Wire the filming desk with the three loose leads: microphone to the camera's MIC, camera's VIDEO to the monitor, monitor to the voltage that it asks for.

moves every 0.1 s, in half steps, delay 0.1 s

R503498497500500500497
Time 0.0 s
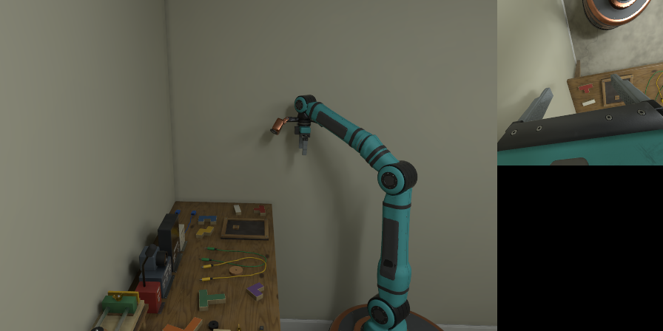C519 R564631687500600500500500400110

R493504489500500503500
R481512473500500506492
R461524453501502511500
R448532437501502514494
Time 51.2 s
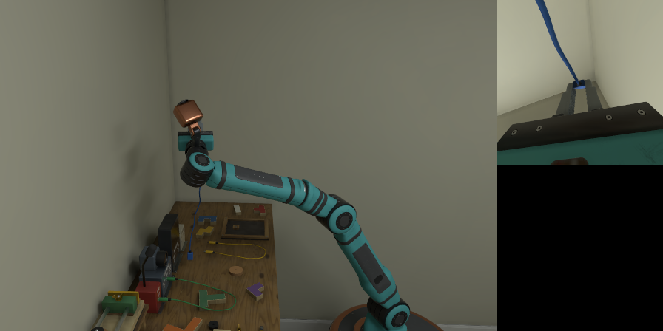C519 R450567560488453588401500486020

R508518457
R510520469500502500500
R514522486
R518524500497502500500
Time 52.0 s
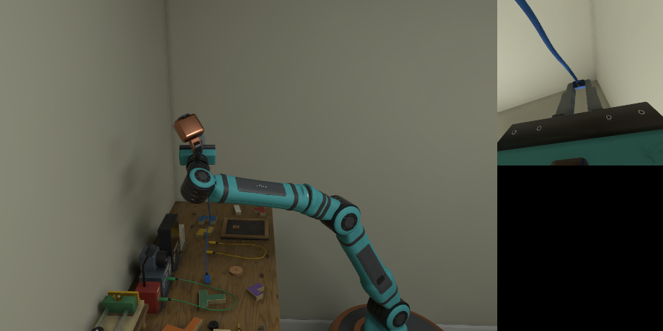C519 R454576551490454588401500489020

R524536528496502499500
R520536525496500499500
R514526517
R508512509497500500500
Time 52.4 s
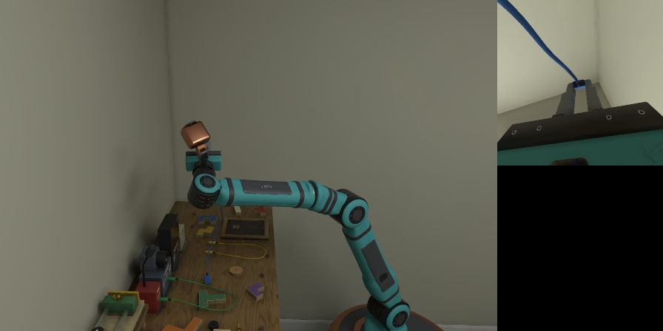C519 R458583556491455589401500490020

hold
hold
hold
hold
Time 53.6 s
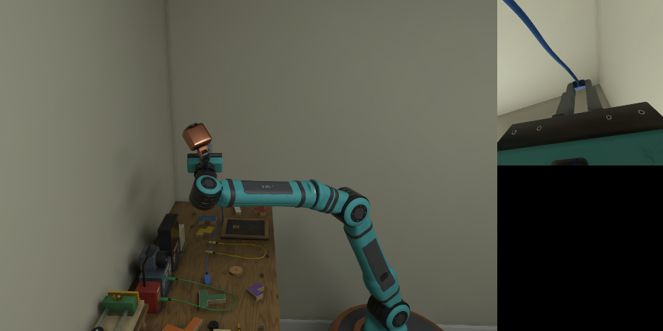C519 R459584557491456589401500490020

R517506501497500500500
R531516500494500500500
R551530499492502501500
R567542499487504500500
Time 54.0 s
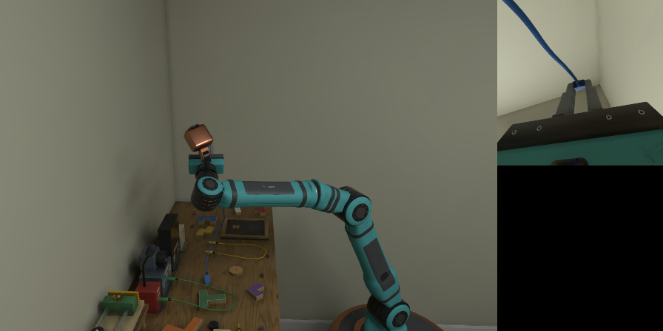C519 R461586557491457590401500490020

R578554498486504498500
R584562498483502499500
R585570499479502497500
R585574502476500498500
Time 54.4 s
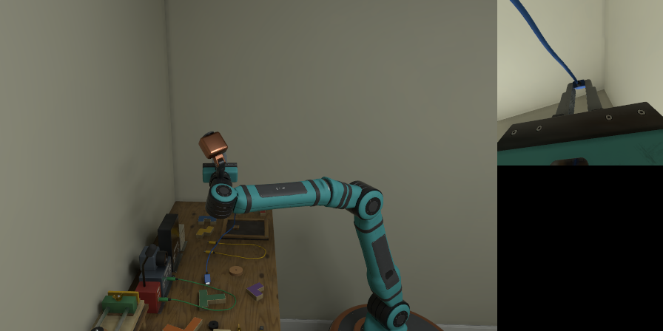C519 R473595556492464593400500491020

R585580502473500498500
R584586503472498499500
R579592507469496497500
R572596511466494497500
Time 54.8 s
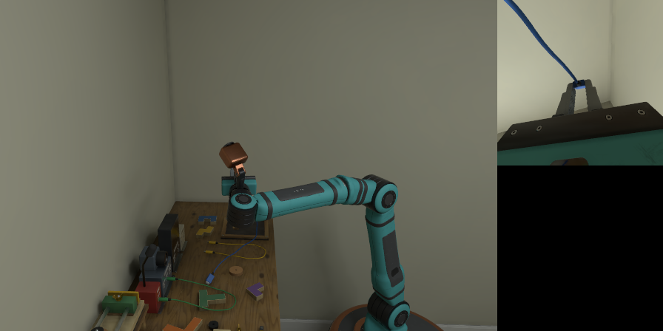C519 R488610556490478597400500490020

R567600517464490496500
R561604523463488494500
R551608530461484493500
R539608541460478492500
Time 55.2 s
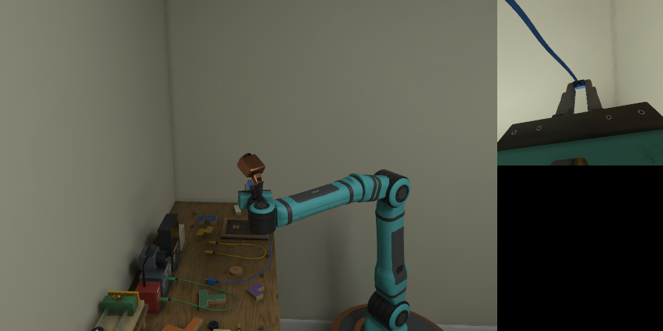C519 R500628558485498599401500485020

R523606554458470491500
R509602563458462488500
R491598569460456485500
R474592570462450483500
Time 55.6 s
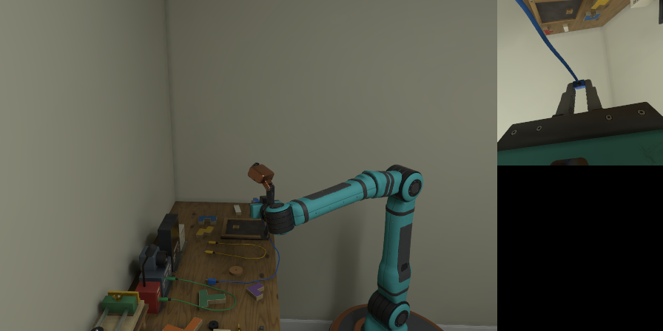C519 R505647567470523593405500469020

R451588561466442481500
R434582544470436483500
R415576520477432483500
R404568502483432486500
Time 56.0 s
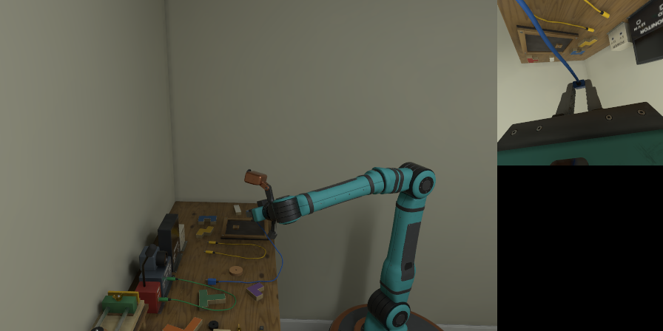C519 R498664578447545571420501440020

R395560487489434488500
R393556480491436489500
R393552472495438490500
R391550468497442492500
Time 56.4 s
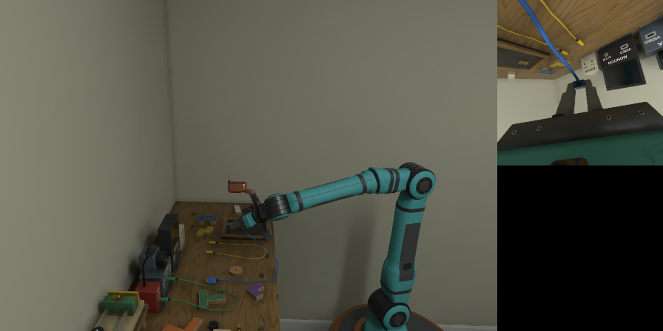C519 R480676576429556542450500413020

R392546460498448496500
R392546458498454499500
R393548456500462500500
R395550460500470500500
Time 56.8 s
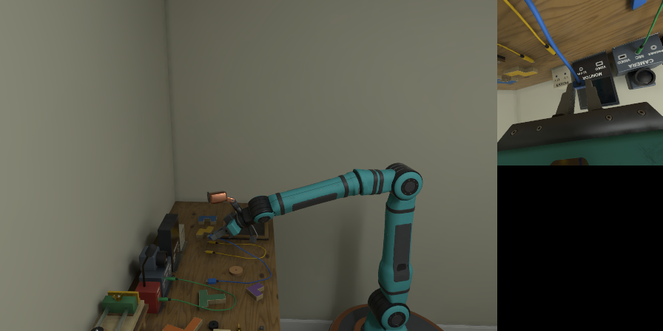C519 R461686570422560516480500402020

R401550468500478500500
R414544477500486500500
R436534485
R458524491
